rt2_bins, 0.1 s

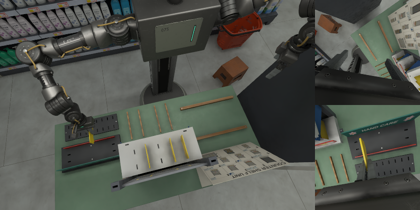R 398 -562 198, 29 2 -96, 1 -100 -2, 3. L 381 380 508, 0 0 -100, 71 -70 0, 110. Base. Camera 667 -220 1109, -35 8 -93, 23 97 -1

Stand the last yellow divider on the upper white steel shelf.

0 138 139 141 129 128 129 255 128 128 128 128 128 128 0 128 128 128
